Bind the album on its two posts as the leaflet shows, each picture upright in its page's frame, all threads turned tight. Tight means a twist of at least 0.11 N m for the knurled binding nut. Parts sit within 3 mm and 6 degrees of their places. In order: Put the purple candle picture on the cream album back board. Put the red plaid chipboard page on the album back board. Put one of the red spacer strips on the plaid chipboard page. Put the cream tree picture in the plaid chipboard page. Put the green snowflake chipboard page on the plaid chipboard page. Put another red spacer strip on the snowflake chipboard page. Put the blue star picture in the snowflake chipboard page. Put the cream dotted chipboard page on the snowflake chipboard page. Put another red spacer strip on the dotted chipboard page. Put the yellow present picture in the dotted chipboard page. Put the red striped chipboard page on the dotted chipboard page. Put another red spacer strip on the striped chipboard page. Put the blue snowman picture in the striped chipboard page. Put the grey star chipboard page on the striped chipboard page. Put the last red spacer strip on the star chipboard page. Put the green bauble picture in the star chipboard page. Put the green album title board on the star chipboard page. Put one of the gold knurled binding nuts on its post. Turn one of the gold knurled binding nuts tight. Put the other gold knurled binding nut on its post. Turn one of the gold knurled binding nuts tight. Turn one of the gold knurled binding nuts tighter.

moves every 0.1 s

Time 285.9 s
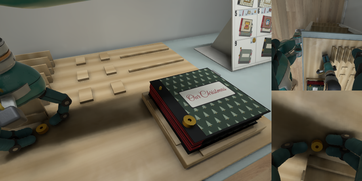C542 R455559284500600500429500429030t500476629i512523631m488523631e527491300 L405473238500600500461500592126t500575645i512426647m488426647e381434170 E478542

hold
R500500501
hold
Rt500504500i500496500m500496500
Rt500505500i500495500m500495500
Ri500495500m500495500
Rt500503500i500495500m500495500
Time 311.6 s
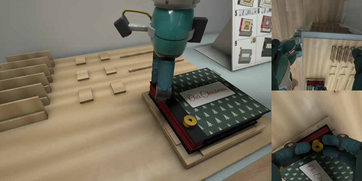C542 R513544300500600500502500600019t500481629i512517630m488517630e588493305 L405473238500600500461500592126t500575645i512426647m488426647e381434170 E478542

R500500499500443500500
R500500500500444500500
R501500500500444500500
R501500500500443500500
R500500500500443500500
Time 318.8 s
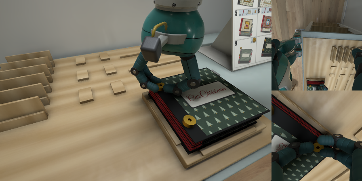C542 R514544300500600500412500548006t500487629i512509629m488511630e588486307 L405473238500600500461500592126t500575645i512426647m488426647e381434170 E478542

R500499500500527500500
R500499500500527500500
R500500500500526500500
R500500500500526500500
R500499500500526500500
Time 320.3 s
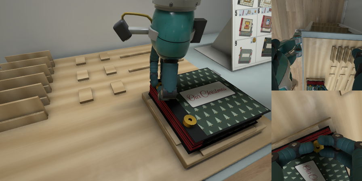C542 R513544300500600500504500600006t500487628i512509629m488511630e588493305 L405473238500600500461500592126t500575645i512426647m488426647e381434170 E478542

R500499500500527500500e500502499
R500499500500527500500
R500500500500526500500
R500500500500526500500
R501499501500527500500
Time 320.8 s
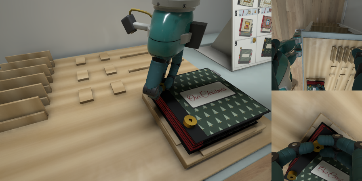C542 R513544300500600500552500585006t500487628i512509629m488511630e588496304 L405473238500600500461500592126t500575645i512426647m488426647e381434170 E478542

R501499501500527501500
R501500500500527500500
R501500500500527500500
R501500500500527500500
R501499500500525500500
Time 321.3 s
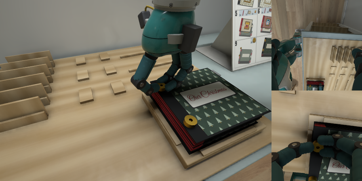C542 R513544300500600500587500549006t500487629i512509629m488511630e587500302 L405473238500600500461500592126t500575645i512426647m488426647e381434170 E478542

R501500500500515500500
R501500500
hold
R501499500500500500500
hold
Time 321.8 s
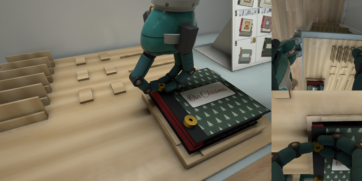C542 R513544300500600500591500541006t500487629i512509629m488511630e587501302 L405473238500600500461500592126t500575645i512426647m488426647e381434170 E478542

Rt500509494i500494497m500492496
R501499500500498500500t500503498i500498499m500497499
R501498500500497500500t500499500i500501500m500501500
R501498500500496500500t500498500i500502500m500502500
R500499500500493500500t500498499i500503499m500503499
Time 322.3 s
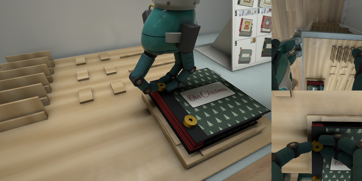C542 R514544300500600500589500545011t500484629i512512630m488513630e587501302 L405473238500600500461500592126t500575645i512426647m488426647e381434170 E478542

R500499500500486500500t500497499i500504499m500504499
R500499500500478500500
R500500499500464500500t500498500m500502500e503488505
R500500499500452500500i500502500
R500500499500447500500t500500501i500502501m500501501
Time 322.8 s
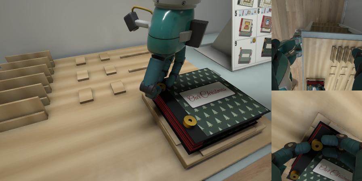C542 R514544300500600500546500589018t500481629i512516629m488516629e588496304 L405473238500600500461500592126t500575645i512426647m488426647e381434170 E478542

R500500499500446500500i500502501
R500500500500446500500
R501500500500446500500
R500500500500446500500
R500500500500446500500
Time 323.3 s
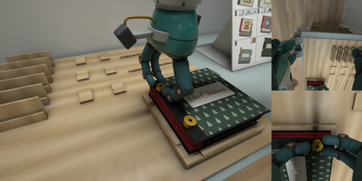C542 R514544300500600500448500586018t500482629i512517630m488517630e588490306 L405473238500600500461500592126t500575645i512426647m488426647e381434170 E478542

R501500500500446500500
R501499500500446500500
R501500500500446500500
R500500500500446500500
R500500500500446500500
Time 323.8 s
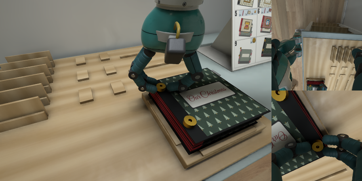C542 R514544300500600500400500501018t500482629i512517630m488517630e589485308 L405473238500600500461500592126t500575645i512426647m488426647e381434170 E478542

R500500501500446500500
R501501501501446500500
R500500501501450500500
R500500500500469500500
R500500500500489500500
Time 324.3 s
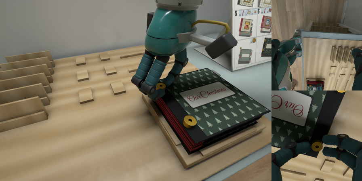C542 R514544300499600500428499430018t500482629i512517630m488517630e589481309 L405473238500600500461500592126t500575645i512426647m488426647e381434170 E478542

hold
hold
Rt500505500i500496500m500495500
R500501501500500499500
R500501501500501499500t500505500i500495500
Rt500498500i500495500m500500501
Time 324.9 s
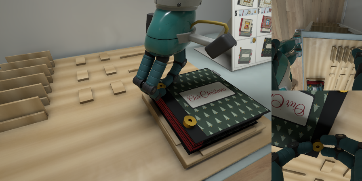C542 R514544300500600500428500431011t500485630i512513630m488514631e588481309 L405473238500600500461500592126t500575645i512426647m488426647e381434170 E478542

Ri500495500
R500500500500501500500t500502498i500499499m500497498
R500500500500504500500t500509496i500496497m500493496
R500500500500507500500t500509496
R500500500500514500500t500508496i500495497m500493497
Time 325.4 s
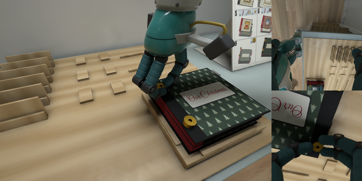C542 R514544300500600500422500437009t500486629i512511630m488513630e588482309 L405473238500600500461500592126t500575645i512426647m488426647e381434170 E478542

R500500500500521500500t500508495i500494496e500500500
R499500500500525500500t500509495i500493496m500492496
R499499500500527500500
R500499500500527500500
R500500500500526500500
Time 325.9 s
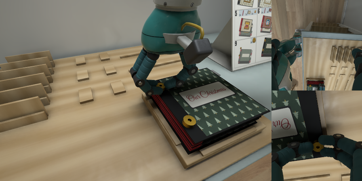C542 R514544300500600500402500480009t500486629i512511630m488513630e588483308 L405473238500600500461500592126t500575645i512426647m488426647e381434170 E478542

R500500500500520500500
R500499500500513500500
R500499500500509500500
R500500500500508500500
R500500500500509500500
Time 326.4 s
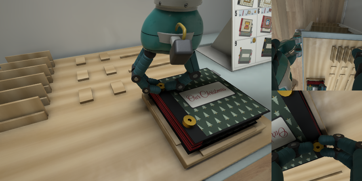C542 R514545300500600500400500503009t500486629i512511630m488513630e589485308 L405473238500600500461500592126t500575645i512426647m488426647e381434170 E478542

R500500500500510500500
R500500500500516500500
R500500500500523500500
R500499500500527500500
R500499500500526500500
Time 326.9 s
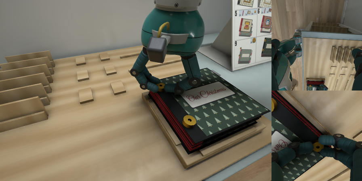C542 R514544300500600500408500540009t500486629i512511630m488513630e589487307 L405473238500600500461500592126t500575645i512426647m488426647e381434170 E478542

R500500501500519500500
R500500501500513500500
R500499501500510500500
R500499501500509500500t500510495i500492496m500490496
R500500501500508500500t500509495m500491496
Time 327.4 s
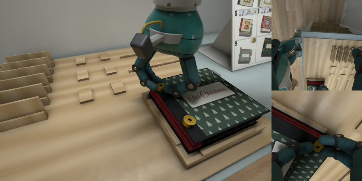C542 R514544300500600500420500560008t500486629i512511630m488512630e589488307 L405473238500600500461500592126t500575645i512426647m488426647e381434170 E478542

R500500501501510500500t500511494i500491495m500490495
R500500501500517500500t500512492m500489494e499499501
R500500501500523500500t500513492i500490494
R500499501500526500500
R500499501500527500500i500491495
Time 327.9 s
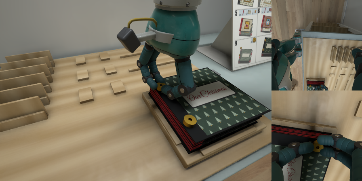C542 R514544300500600500448500585007t500487629i512509630m488512630e589489307 L405473238500600500461500592126t500575645i512426647m488426647e381434170 E478542

R500500501500527500500
R501500501500527500500
R501500501499527500500
R501500501499527499500
R501500501500527499500
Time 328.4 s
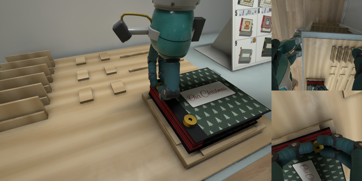C542 R513544300500600500496500600006t500487629i512508629m488512630e588492306 L405473238500600500461500592126t500575645i512426647m488426647e381434170 E478542

R501500501500527500500
R501500501500528500500
R500500500500493500500
hold
hold
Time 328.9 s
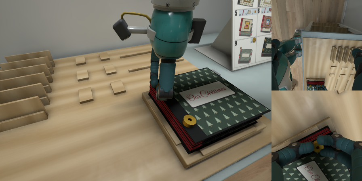C542 R513544300500600500505500600006t500487629i512508629m488512630e588494305 L405473238500600500461500592126t500575645i512426647m488426647e381434170 E478542

hold
hold
R502499500500504500500t500510494i500495497m500490495
R503499501499508500500
R502499501499513500500t500511493i500494496m500489494
R502500501500517500500t500512493m500488494
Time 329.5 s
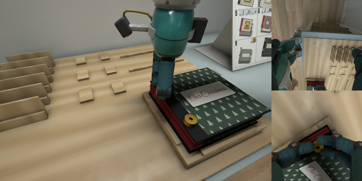C542 R513544300500600500516500599006t500487629i512508629m488512630e588494305 L405473238500600500461500592126t500575645i512426647m488426647e381434170 E478542

R502500500500518500500
R502500500500517499500
R502500501500511499500
hold
R502500500499501500500
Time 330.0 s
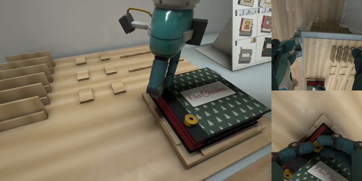C542 R513544300500600500538500592006t500487629i512508629m488512630e588496304 L405473238500600500461500592126t500575645i512426647m488426647e381434170 E478542

hold
hold
R503501500500508500500
R503501500500517500500
R503501501500527500500
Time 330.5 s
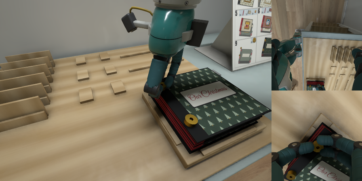C542 R513544300499600500549500587006t500487629i512508629m488512630e588496304 L405473238500600500461500592126t500575645i512426647m488426647e381434170 E478542

R503501501500534500500
R503501500500533499500e500505497
R503501500499530499500
R503501500499528500500
R503501500500526500500
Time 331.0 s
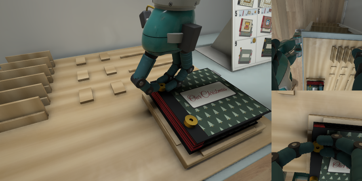C542 R513544300499600500589501546006t500487629i512508629m488512630e588500302 L405473238500600500461500592126t500575645i512426647m488426647e381434170 E478542

R503500500500516500500
R503500500500506500500
hold
hold
R500500500
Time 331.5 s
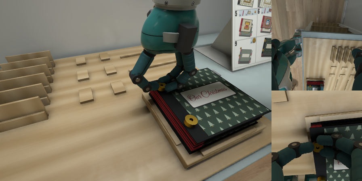C542 R514544300499600500594501533006t500487629i512508629m488512630e587501302 L405473238500600500461500592126t500575645i512426647m488426647e381434170 E478542

hold
R501500500
hold
R500500500
hold
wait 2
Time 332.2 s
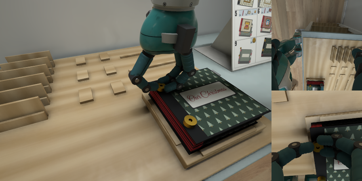C542 R513544300500600500594500533006t500487629i512508629m488512630e587501302 L405473238500600500461500592126t500575645i512426647m488426647e381434170 E478542

R502499500500499500500t500508495i500496498m500491495
R503499500500498500500t500503499i500499500m500497499
R503500500500497500500t500499500i500501500m500501500
R502500500500494500500t500498500i500503500m500502500
R502500499500486499500t500498499i500504500m500503500
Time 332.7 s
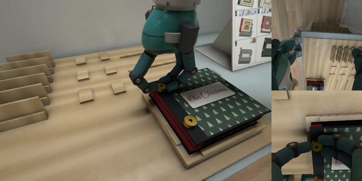C542 R514544300500600500591500541012t500483630i512510630m488513631e588501302 L405473238500600500461500592126t500575645i512426647m488426647e381434170 E478542

R501500499500478500500t500497499i500506500m500505500
R501500499500464500500i500506500m500504500
R500500499500452500500t500498500m500502500
R500500500500447500500t500499500
R500500500500446500500t500500501i500502501
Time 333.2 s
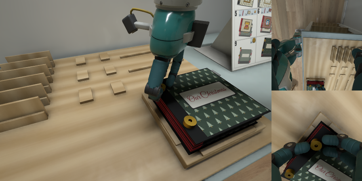C542 R514544300500600500536500593020t500480629i512517630m488517631e588496304 L405473238500600500461500592126t500575645i512426647m488426647e381434170 E478542

R500500499500446500500
R500500499500446500500t500501500
R500500500500446500500
R501499500500446500500
R501500500500446500500
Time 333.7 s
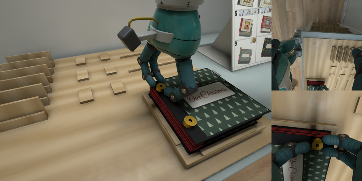C542 R514544300500600500439500580020t500481629i512518631m488517631e589490306 L405473238500600500461500592126t500575645i512426647m488426647e381434170 E478542

R501500500500446499500
R500500500500446500500
R500500500500446500500
R500500501500446500500
R501500501500446499500
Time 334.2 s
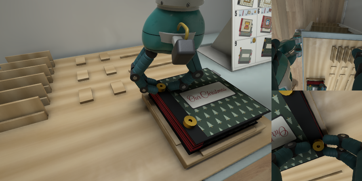C542 R515544300500600500400500491020t500481629i512518631m488517631e589485308 L405473238500600500461500592126t500575645i512426647m488426647e381434170 E478542

R501500500500446500500
R500501500500450500500
R500501501500468500500
hold
R500500500
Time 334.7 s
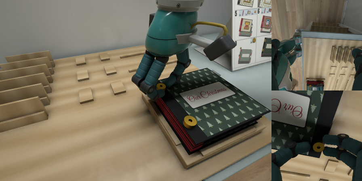C542 R515545300500600500422500437020t500481629i512518631m488517631e589482308 L405473238500600500461500592126t500575645i512426647m488426647e381434170 E478542

hold
Rt500504500i500496500m500496500
Rt500505500i500495500m500495500
R499499499t500505500i500495500m500495500
Rt500504500i500495500m500500499
Rt500498500i500495500
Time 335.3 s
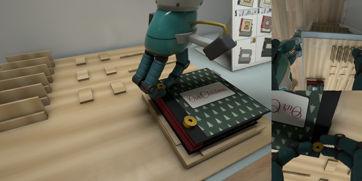C542 R514544300500600500422500437011t500485630i512512631m488514631e589482308 L405473238500600500461500592126t500575645i512426647m488426647e381434170 E478542

R499500500500501500500i500495499m500501499
R499500500500502500500i500494499
R500500500500504500500i500494499
R500500500500507500500t500504498i500498498m500498499
R500500501500514500500t500510495i500495496m500494497
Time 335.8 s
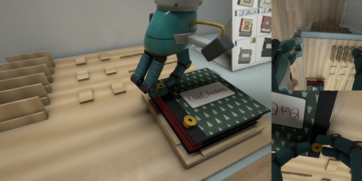C542 R514544300500600500418500442011t500483630i512507631m488515630e589482308 L405473238500600500461500592126t500575645i512426647m488426647e381434170 E478542

R500500501500520500500t500514492i500492494m500490495e499500500
R500500500500524500500
R499500500500526500500t500510495i500495498m500490496
R499500500500527500500t500511494i500495498m500489495
R500500500500526500500t500510494i500497499m500490495
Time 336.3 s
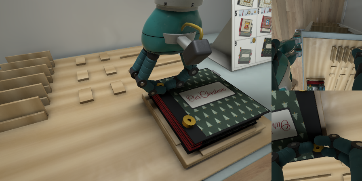C542 R514544300500600500401500483006t500486629i512504629m488515630e589484308 L405473238500600500461500592126t500575645i512426647m488426647e381434170 E478542

R500500501500526500500t500511493i500495498m500488494
R500500501500526500500t500512492i500494497m500487493
R500500501500527500500
R500500501500527500500t500514491i500493496m500485492
R500500501500526500500i500493497
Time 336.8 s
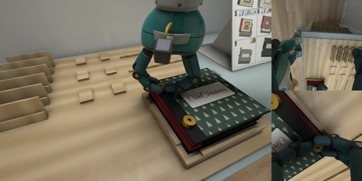C542 R514544299500600500405500532006t500487629i512504629m488515631e589487307 L405473238500600500461500592126t500575645i512426647m488426647e381434170 E478542

R500500501500525500500
R500501501499519500500
R501501501499513500500
R501501501500510500500
R501501501500509499500i500495498
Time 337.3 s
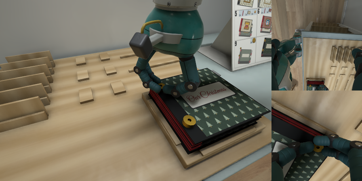C542 R514544299500600500421500561005t500487629i512503629m488515631e589489307 L405473238500600500461500592126t500575645i512426647m488426647e381434170 E478542

R501501501500508499500
R501501501500510500500e501498500
R501501501500516500500
R501501501500523500500
R501501501500526500500
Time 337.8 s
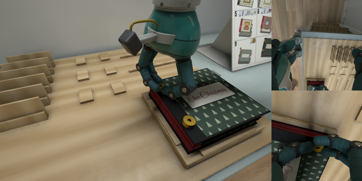C542 R513544299500600500440500580005t500487630i512503629m488515631e588489307 L405473238500600500461500592126t500575645i512426647m488426647e381434170 E478542

R502501501500526500500
R502501501500526500500i500496499m500484491
R502501501500526500500
R502501501499520500500
R502501501499513500500
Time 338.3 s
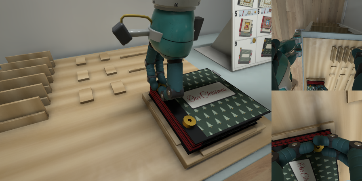C542 R513544300500600500481500598005t500487630i512502629m488515631e588492305 L405473238500600500461500592126t500575645i512426647m488426647e381434170 E478542

R503501501500509499500
R503501501500509499500i500498500m500483490
R503501501500509500500
R503501500500509500500
R503501500500509499500
